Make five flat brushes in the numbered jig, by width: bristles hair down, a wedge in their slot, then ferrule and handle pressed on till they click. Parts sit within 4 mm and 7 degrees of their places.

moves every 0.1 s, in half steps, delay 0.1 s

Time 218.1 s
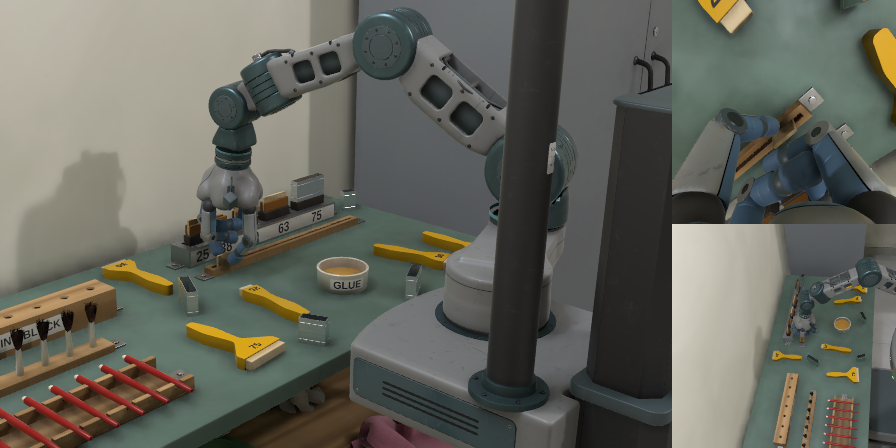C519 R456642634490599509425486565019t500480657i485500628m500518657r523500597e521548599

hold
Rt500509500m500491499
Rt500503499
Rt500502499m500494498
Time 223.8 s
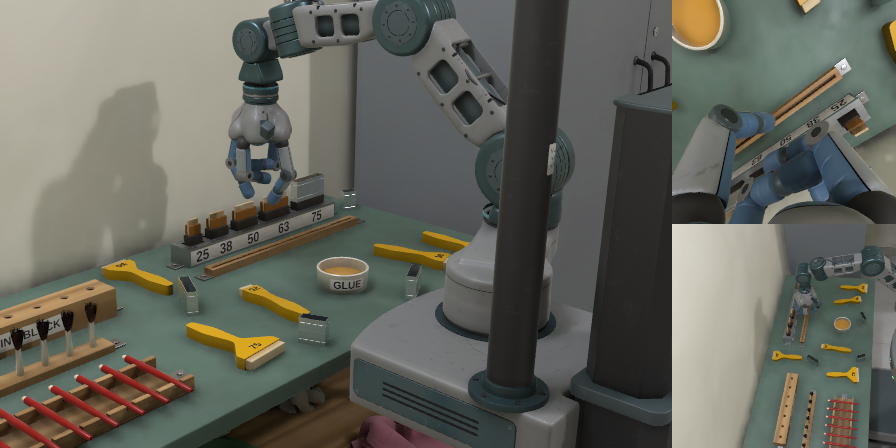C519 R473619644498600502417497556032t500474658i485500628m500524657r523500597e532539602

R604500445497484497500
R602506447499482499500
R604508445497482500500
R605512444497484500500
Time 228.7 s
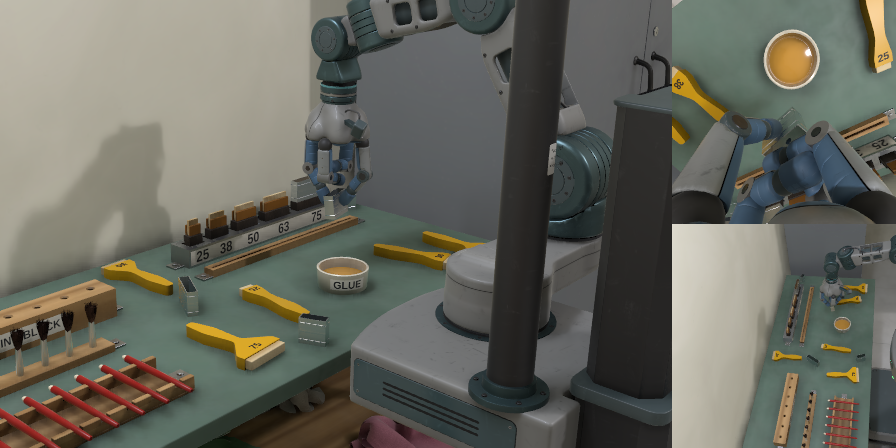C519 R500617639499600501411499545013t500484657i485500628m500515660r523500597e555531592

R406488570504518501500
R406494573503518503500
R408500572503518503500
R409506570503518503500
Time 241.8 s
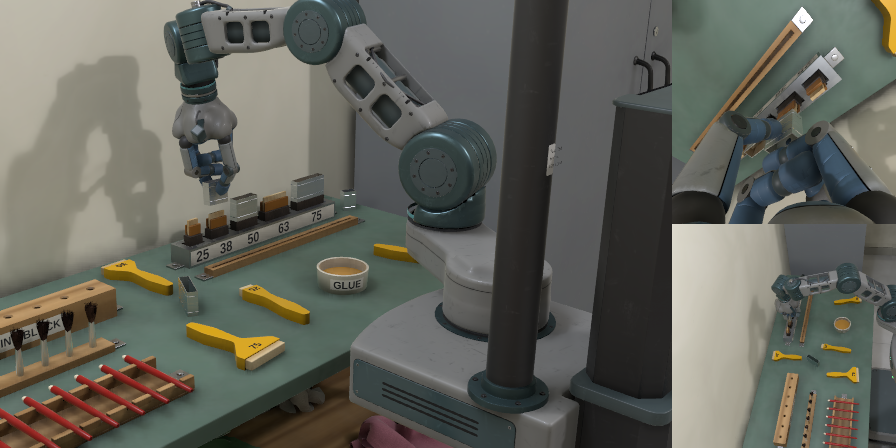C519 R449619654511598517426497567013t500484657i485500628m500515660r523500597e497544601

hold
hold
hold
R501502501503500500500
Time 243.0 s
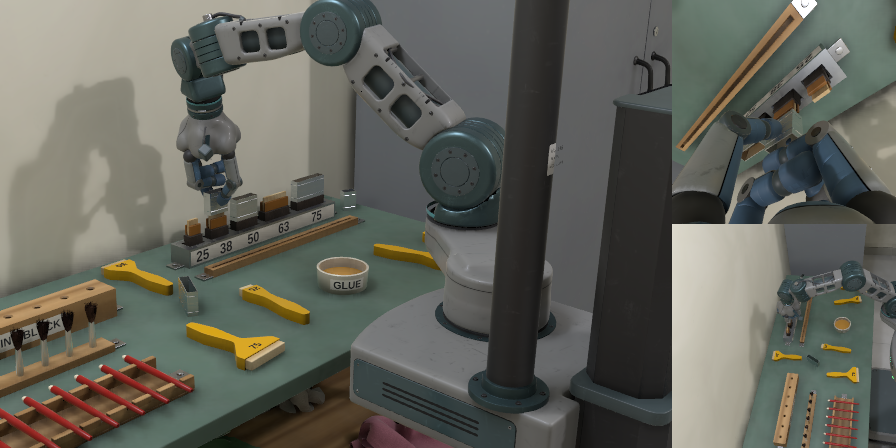C519 R450624655505597525424488564013t500484657i485500628m500515660r523500597e503544601

R500510500
R500510500
R500512500
R500512500
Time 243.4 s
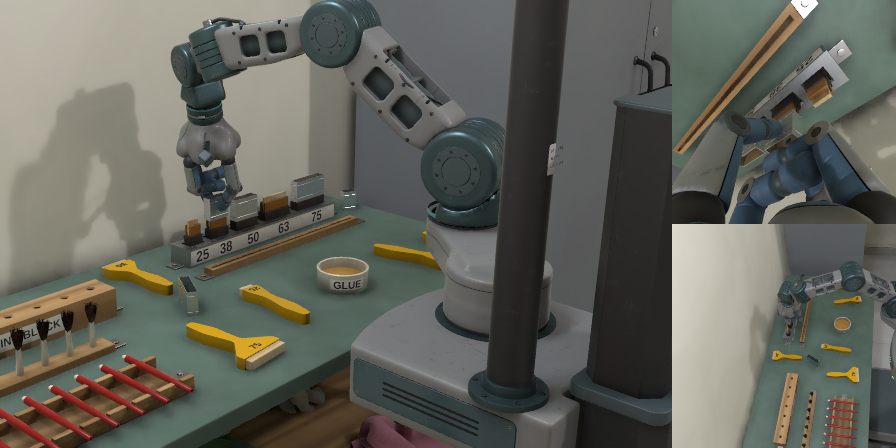C519 R449626655505597525424488564013t500484657i485500628m500515660r523500597e502545602

R500510500
R501510501
R501510501
R500512500
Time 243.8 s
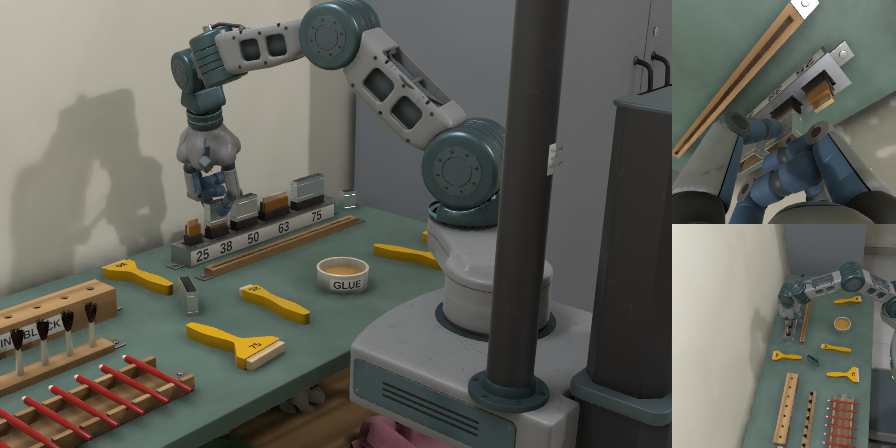C519 R450629655505597525424488564013t500484657i485500628m500515660r523500597e502546602

R499512499
R500512500
R500512500
R500500500
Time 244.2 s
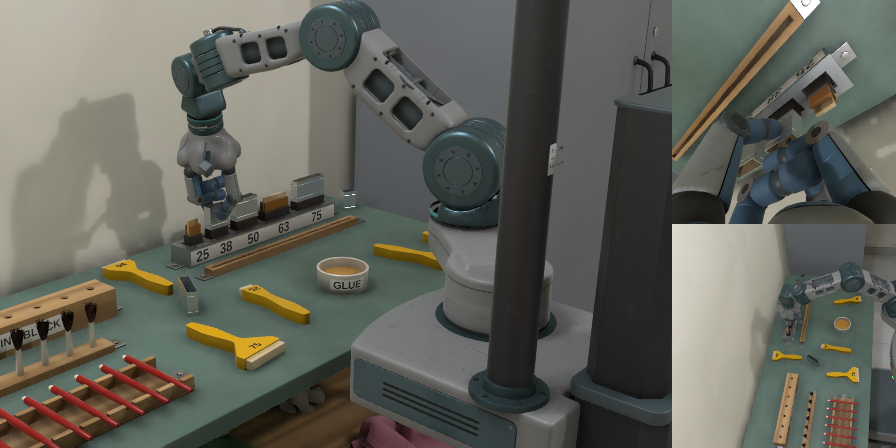C519 R450630655505597525424487564012t500484657i485500628m500515660r523500597e502546602

hold
hold
hold
hold
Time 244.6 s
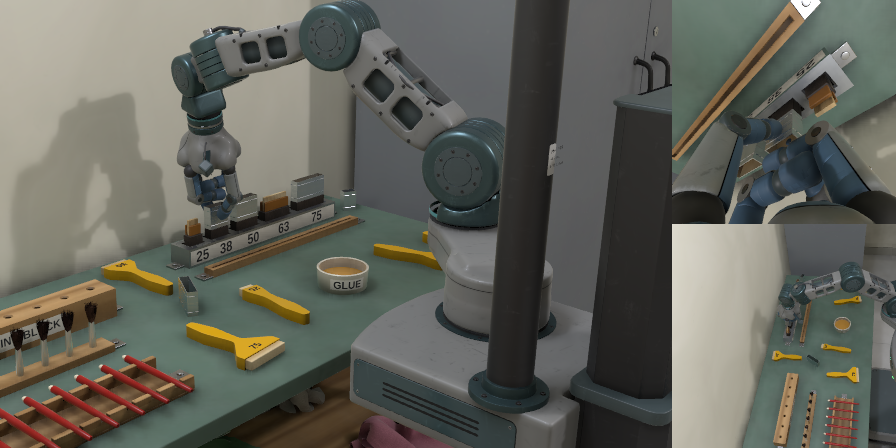C519 R450630655505597525424488564013t500484657i485500628m500515660r523500597e502546602

hold
hold
Rt500493500m500508501
Rt500487500m500508500
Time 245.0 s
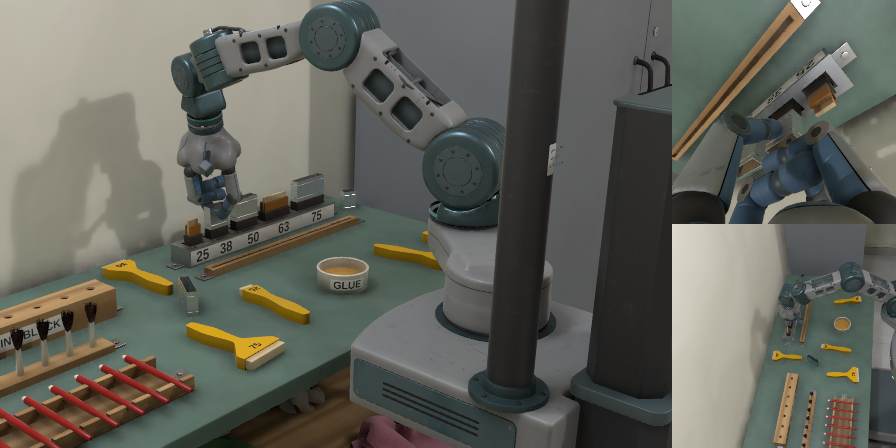C519 R449630655505597525424488564013t500484657i485500628m500516660r523500597e502546602

Rt500488499
Rt500492500m500507499
Rt500501501m500503499
Rt500504501m500501498
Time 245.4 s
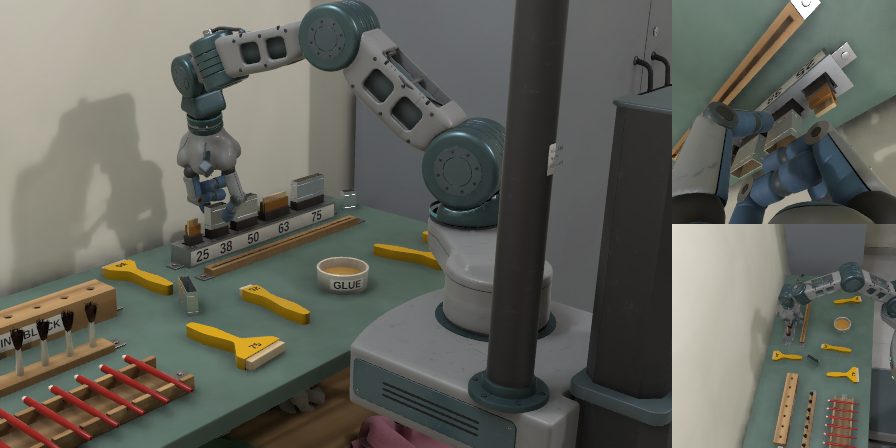C519 R449630655505597524424488564034t500471656i485500628m500524659r523500597e502546602

Rt500504501
hold
hold
hold
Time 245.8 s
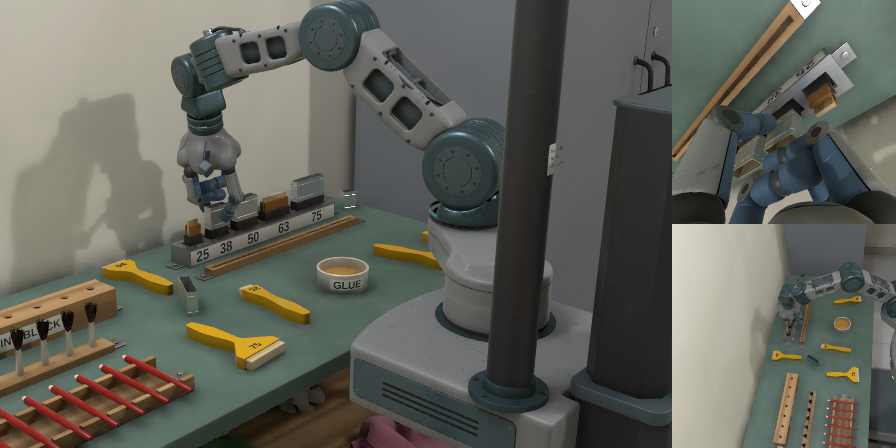C519 R449630655505597524424488564030t500475657i485500628m500524658r523500597e502546602

hold
hold
hold
R501476499
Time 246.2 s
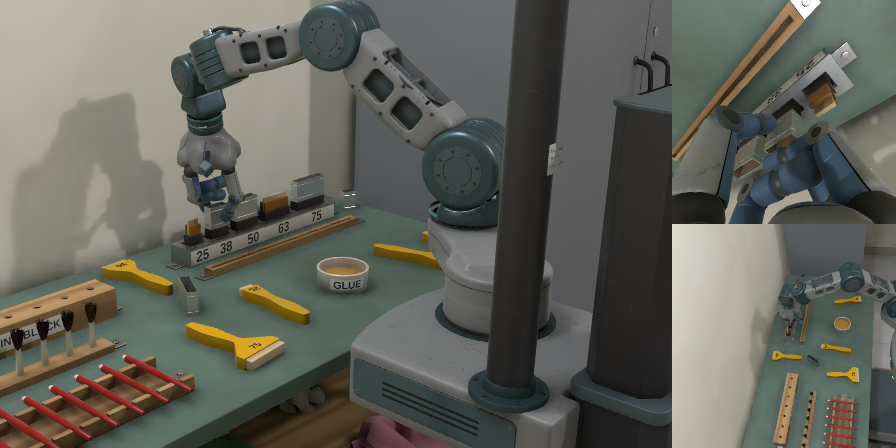C519 R449630655505597525424488564030t500475658i485500628m500524658r523500597e502546602

R500454492500498500500
R497450463497484497500
R495462432492468494500
R492476404486452491500
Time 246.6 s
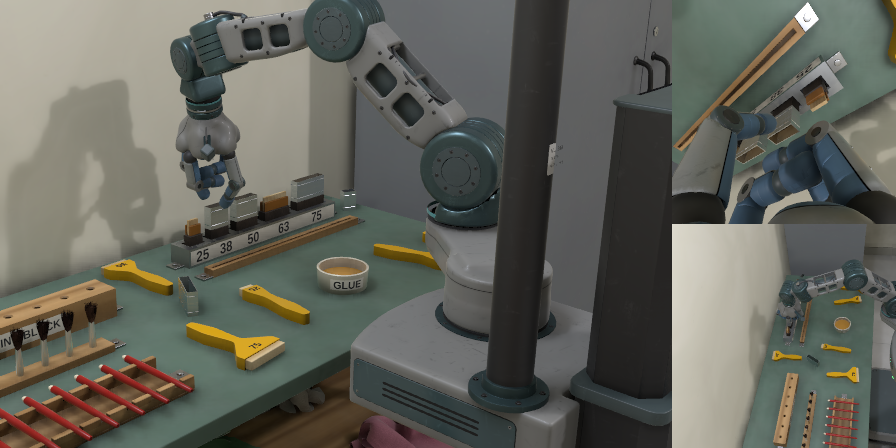C519 R449622650504597523419490558030t500475658i485500628m500524658r523500597e504543600

R493488385484442490500
R492500376484438493500
R491508374483438494500
R492518376483440494500
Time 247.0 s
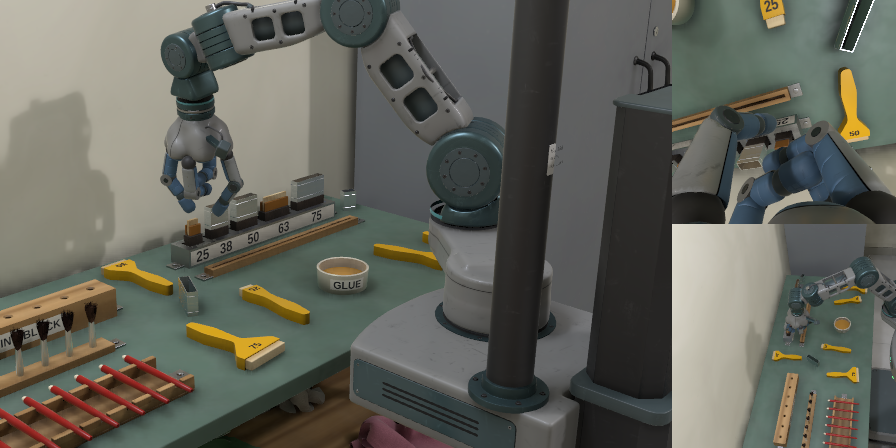C519 R447620625502599515402499520030t500475658i485500628m500524658r523500597e509536592

R492526381483440497500
R493536391484444499500e504504482
R495544407486454500500e496514487
R495548438490470501500
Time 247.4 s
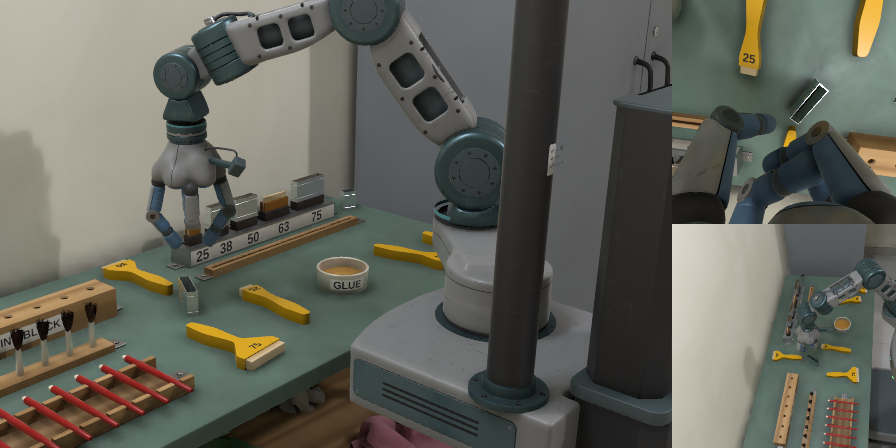C519 R446626601500600505402501478030t500475658i485500628m500524658r523500597e511534586

R496542467494484500500
R499526487497492500500
hold
hold
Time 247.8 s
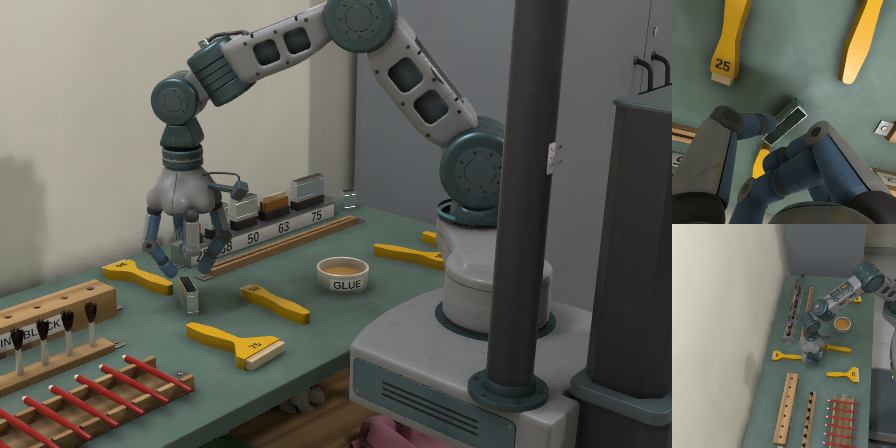C519 R445634594500600502406501467030t500475658i485500628m500524658r523500597e509537585

hold
R499510501497502500500
R499520501
R500530503
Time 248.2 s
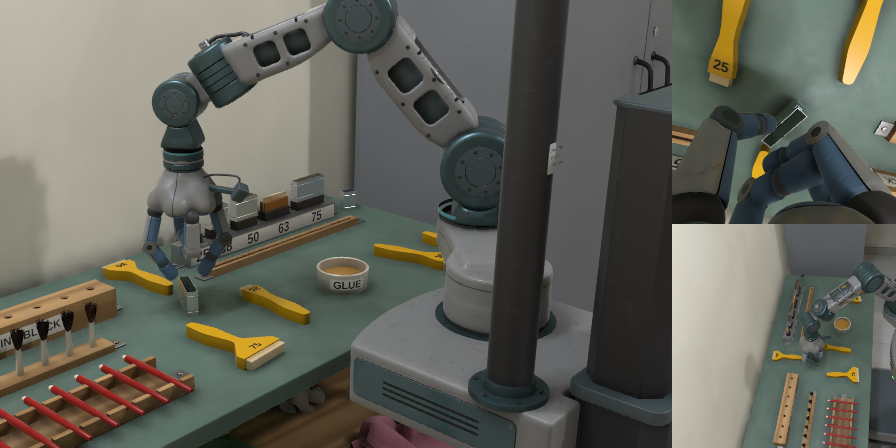C519 R445635594500600501405500467030t500475658i485500628m500524658r523500597e509537585

R500536503
R499532501
R500522500
R500510500
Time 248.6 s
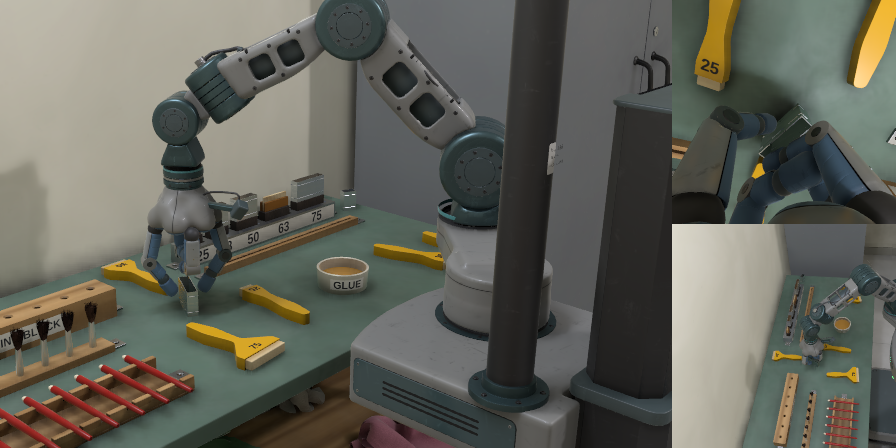C519 R445642595500600500405500468030t500475658i485500628m500524658r523500597e506539586

hold
R500500500
hold
Rt500509500m500492501
hold
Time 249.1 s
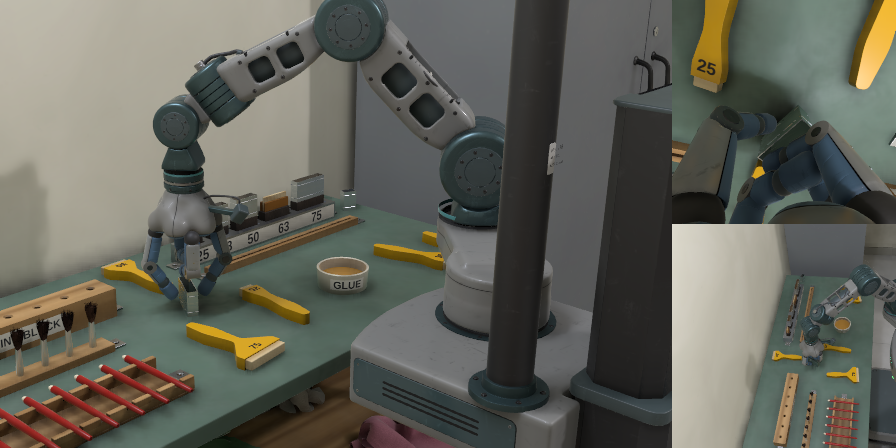C519 R445642595500600500405500468029t500476658i485500628m500524658r523500597e506540586

Rm500492501
Rm500492499
Rm500489497
Rt500503499m500488496
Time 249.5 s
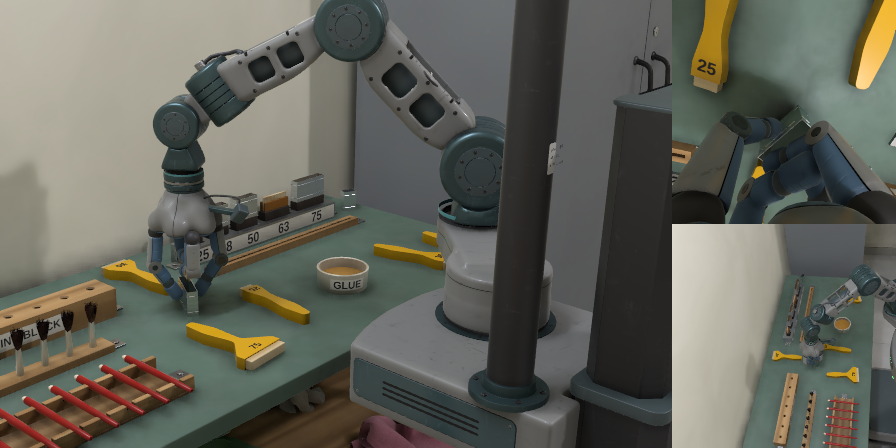C519 R445642595500600500405500468015t500483658i485500628m500516659r523500597e506540586

Rt500505498m500486495
Rt500507497m500484493
Rt500509496m500484492
Rt500512494m500486493
hold
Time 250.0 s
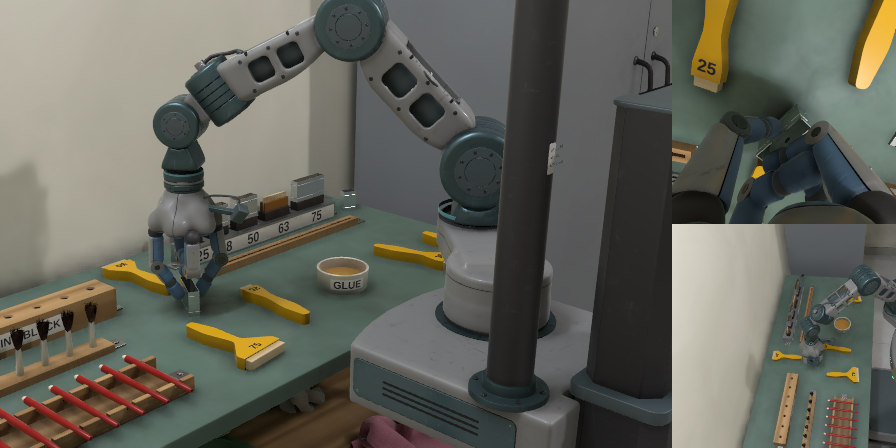C519 R445642595500600500405500468013t500482659i485500628m500514660r523500597e506540586

hold
R500480503
R503456508500504500500
R510436530500512500500
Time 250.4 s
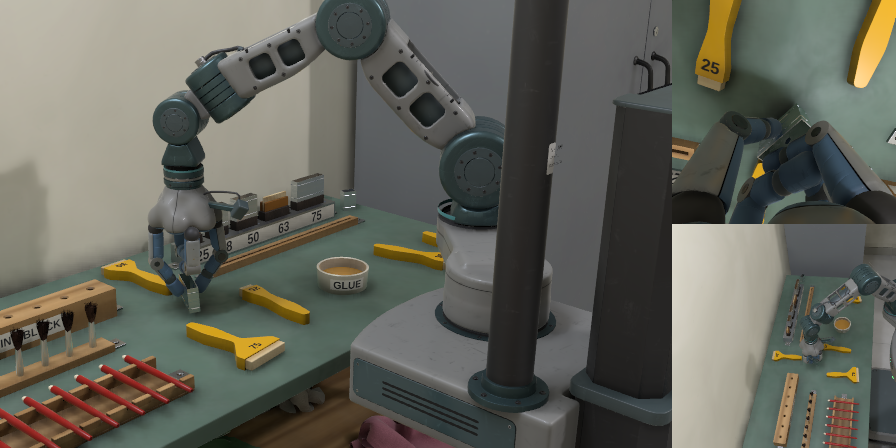C519 R445640595500600500405500468013t500483658i485500628m500515660r523500597e507539586

R517430554500518500500
R524434578500526500500
R531444593500532500500
R532454603500536500500
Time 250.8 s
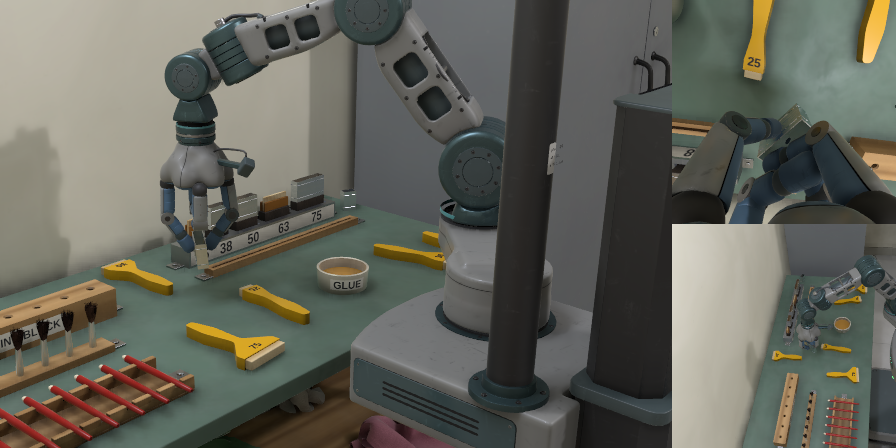C519 R448627605500600500402500480013t500483658i485500628m500515660r523500597e513535589

R533464608500536500500
R533470610501536501500
R535476609501536501500e515514541
R535480609501538501500
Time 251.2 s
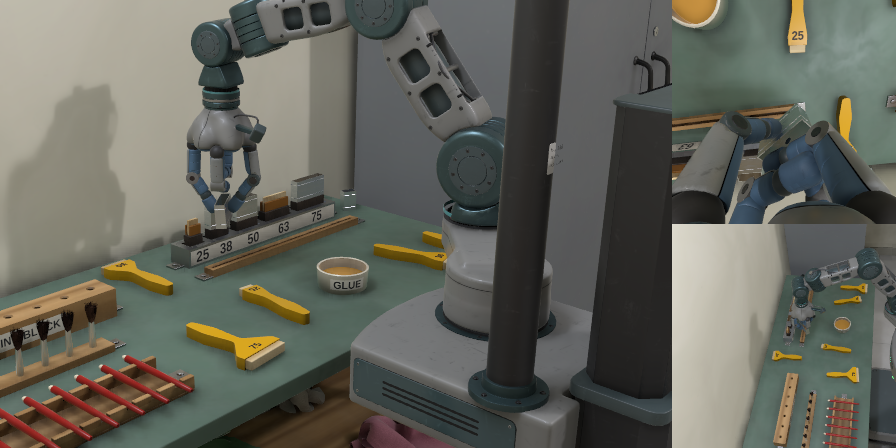C519 R456618631499600501401499510013t500483658i485500628m500515660r523500597e519534597

R536484610501538501500
R535488612500538500500
R535492612500538500500
R535500612501538501500
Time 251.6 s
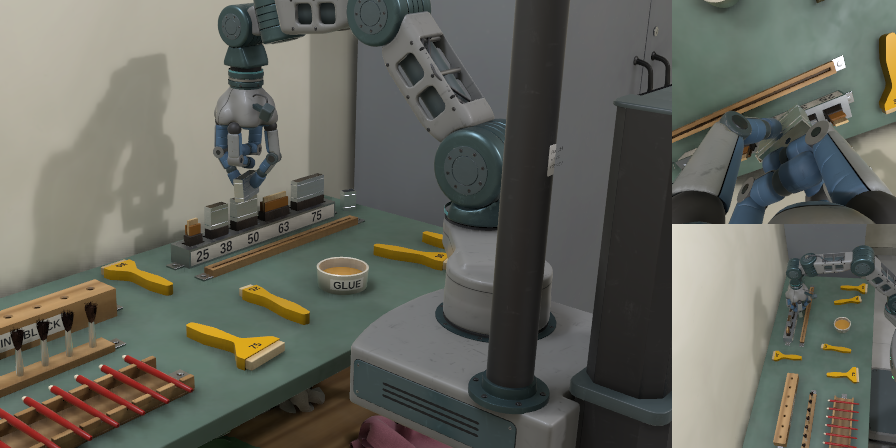C519 R464614655498600500407498538013t500483658i485500628m500515660r523500597e520538607

R533506610501538501500
R532514601501534501500
R526522586503530500500
R518526561503520500500
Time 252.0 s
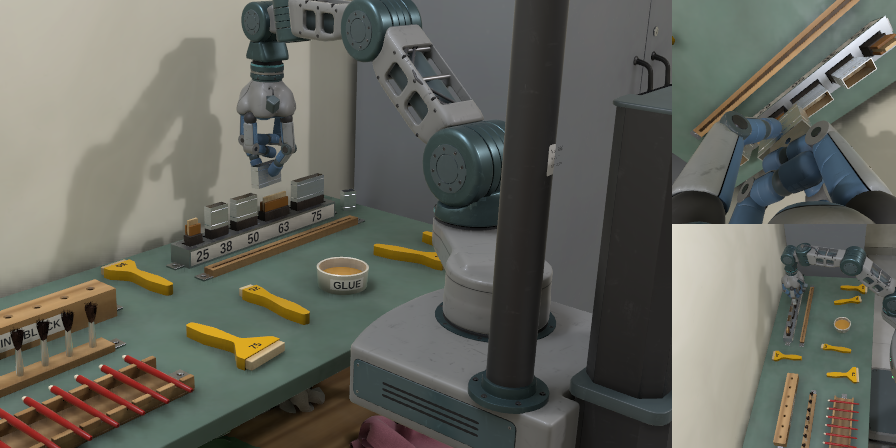C519 R471616678498600501421498561013t500483658i485500628m500515660r523500597e518546620

R508526534501512501500
R501518513
hold
hold
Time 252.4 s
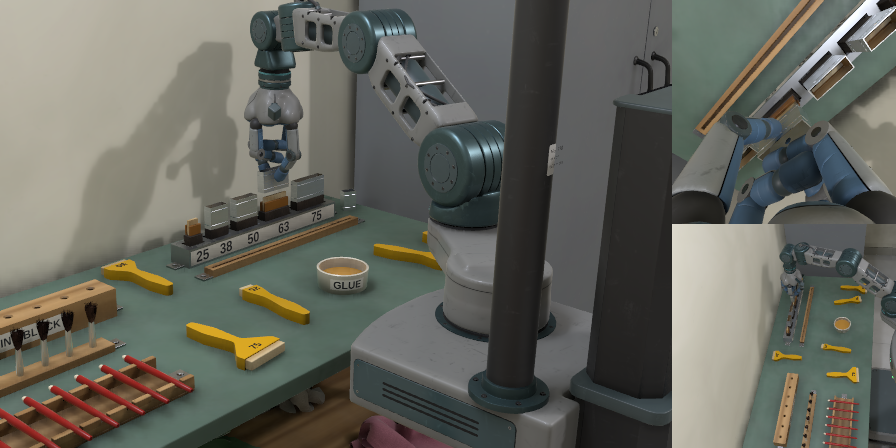C519 R473621684498600501426497567013t500483658i485500628m500515660r523500597e517552625

hold
R500500500
R501502499503500500500
R503506497506500503500e516494493
R504506496
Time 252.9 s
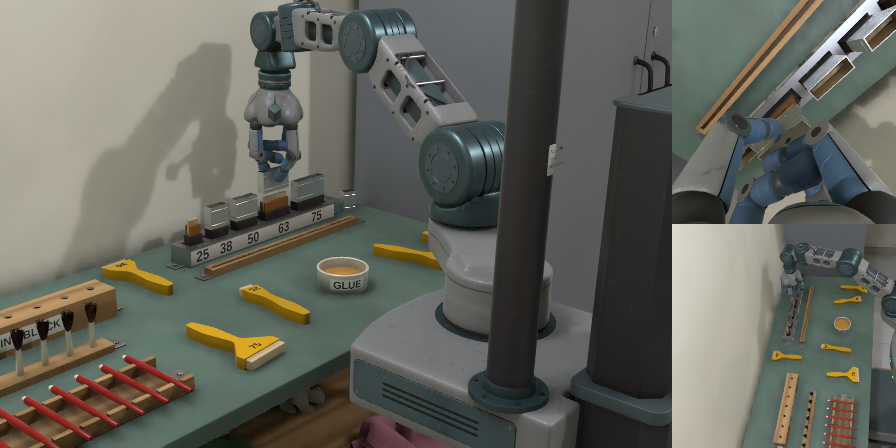C519 R473621684497600503426496567013t500483658i485500628m500515660r523500597e517551624

R506506497504500504500
R500508497
R501510499
R500512500
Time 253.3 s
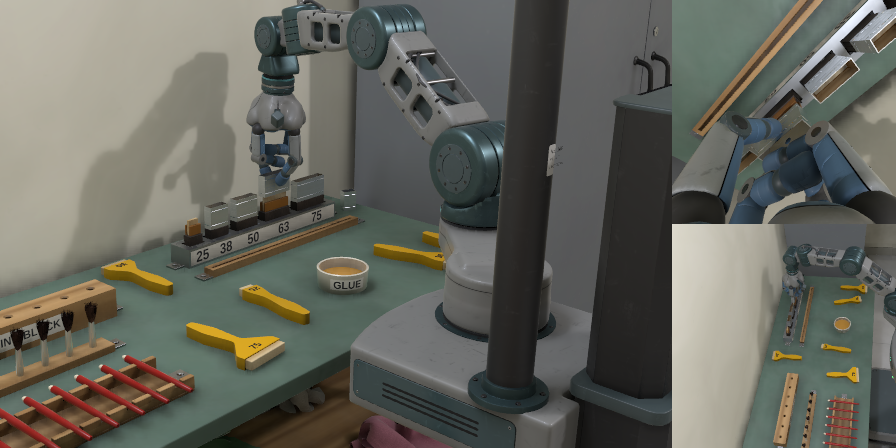C519 R474623684495600506426493567013t500483658i485500628m500515660r523500597e520549623

R500512500
R500510500
R500510500
R500510500
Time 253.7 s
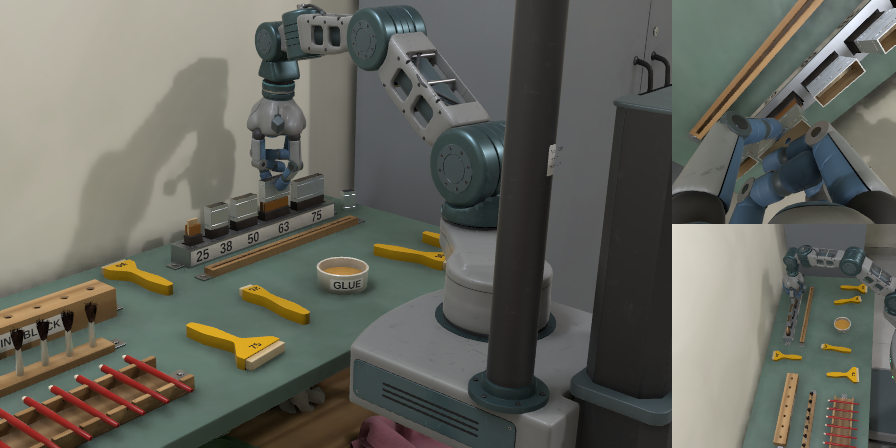C519 R474625684495600505426493567013t500483658i485500628m500515660r523500597e520550623

R500510500
R500510500
R500512500
R500512500
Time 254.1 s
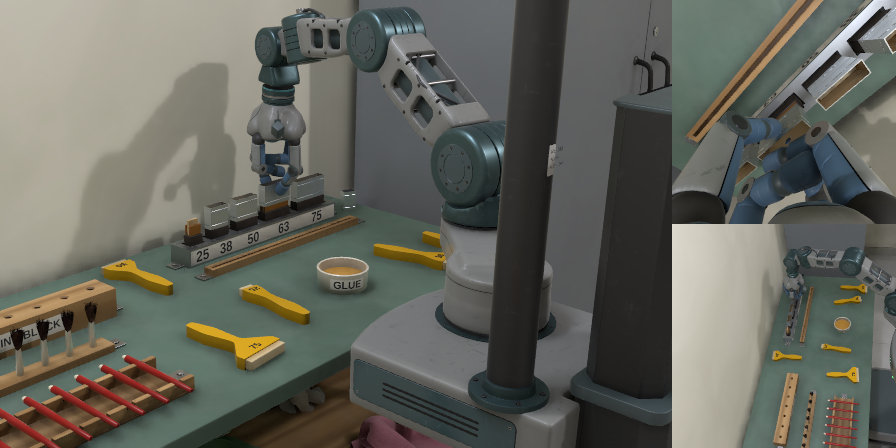C519 R474627684495600505426493567013t500483658i485500628m500515660r523500597e520551624

R500510500
R500510500
R500510500
R500512500
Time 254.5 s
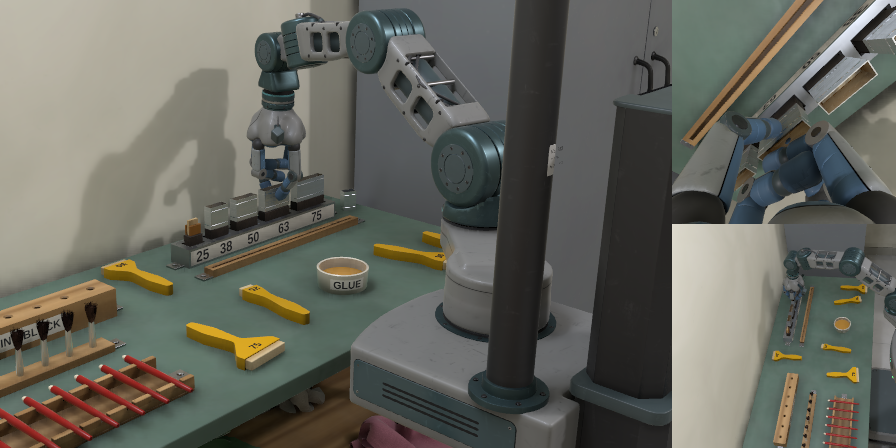C519 R474630684495600506426493567012t500483658i485500628m500515660r523500597e520551624

R501516501
R500500500t500501500m500496497
hold
Rt500502500
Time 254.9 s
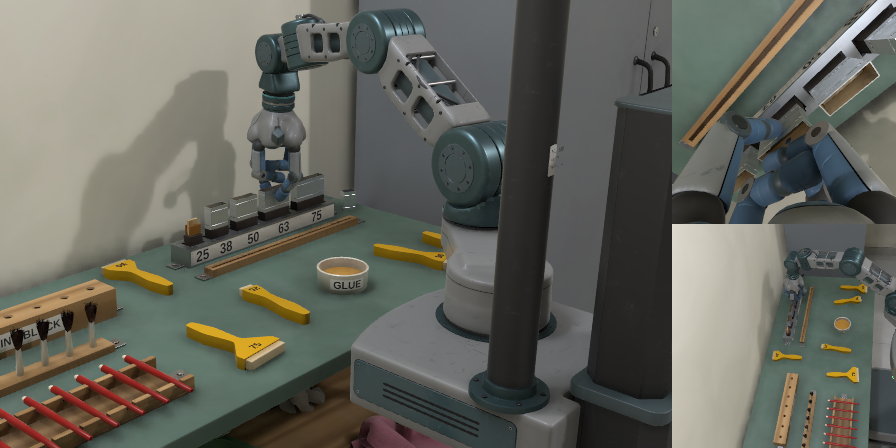C519 R474630684495600506426492567013t500483658i485500628m500515660r523500597e520551624

Rt500504500m500493496
Rt500506499m500490495
Rt500507497m500487493
Rt500489498m500504499
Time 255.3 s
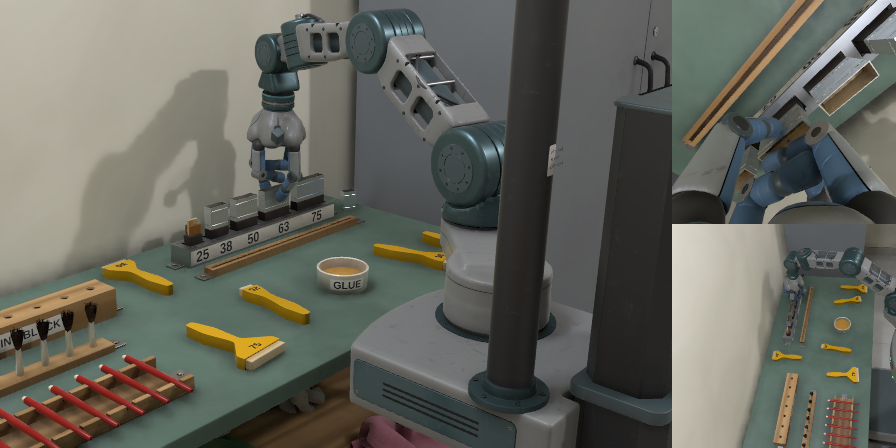C519 R474630684495600505426493567014t500483659i485500628m500516659r523500597e520551624

Rt500489498m500508500
Rt500490497m500508500
Rt500491499m500508500
Rt500498501m500503500
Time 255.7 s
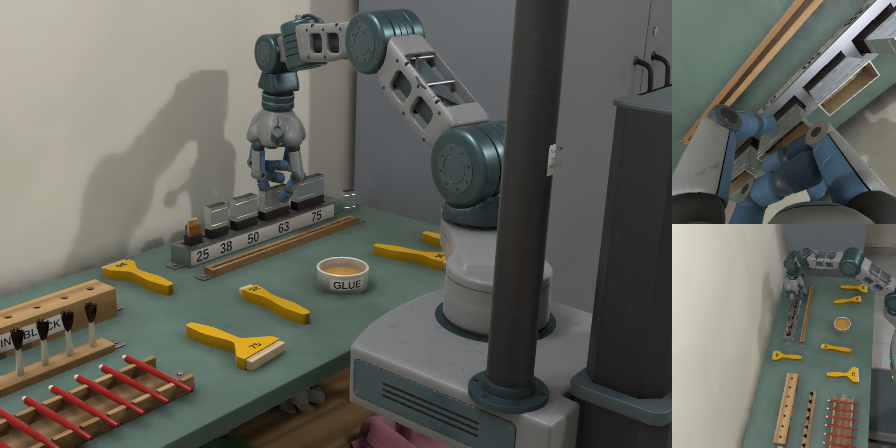C519 R474630684495600505426493567029t500473657i485500628m500521659r523500597e520551624

R501500501t500501502m500501500
Rt500504501m500500499
hold
hold
